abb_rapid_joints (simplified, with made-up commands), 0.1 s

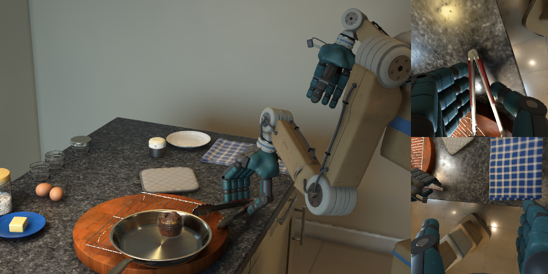R joints 55 1 69 34 -111 73, 623 7 281, -1 42 -91, 73 -62 -30, 156, tips 0 -96 181, 43 93 184, 14 93 184, -14 93 184, -43 93 184. L joints 5 11 106 -5 -103 20, 437 365 50, 13 27 -95, -92 -32 -21, 39, tips 0 35 180, 43 -30 183, 14 -30 183, -14 -30 183, -43 -30 183. Torso joints 732. Camera -1079 1159 908, 86 -37 -36, -39 -92 2
T_ROB_R: MoveAbsJ [55.3,0.9,68.9,34.3,-111.0,72.7], v10, fine, tool0;
T_ROB_R: g_MoveTo 156.4;
T_ROB_R: Set_thumb [0.0,-95.8,180.6];
T_ROB_R: Set_index [42.7,92.9,183.7];
T_ROB_R: Set_middle [14.2,92.9,183.7];
T_ROB_R: Set_ring [-14.2,92.9,183.7];
T_ROB_R: Set_little [-42.7,92.9,183.7];
T_ROB_L: MoveAbsJ [4.5,11.4,106.3,-4.7,-103.2,20.4], v10, fine, tool0;
T_ROB_L: g_MoveTo 39.0;
T_ROB_L: Set_thumb [0.0,34.7,180.3];
T_ROB_L: Set_index [42.7,-30.1,183.3];
T_ROB_L: Set_middle [14.2,-30.1,183.3];
T_ROB_L: Set_ring [-14.2,-30.1,183.3];
T_ROB_L: Set_little [-42.7,-30.1,183.3];
Set_torso [731.7];

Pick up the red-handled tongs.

T_ROB_L: MoveAbsJ [5.3,9.9,106.1,-5.6,-103.0,20.4], v80, fine, tool0;
T_ROB_L: g_MoveTo 37.3;
T_ROB_L: Set_thumb [0.0,33.6,179.7];
T_ROB_L: Set_index [42.7,-29.8,183.1];
T_ROB_L: Set_middle [14.2,-29.9,183.1];
T_ROB_L: Set_ring [-14.2,-29.9,183.1];
T_ROB_L: Set_little [-42.7,-29.9,183.1];
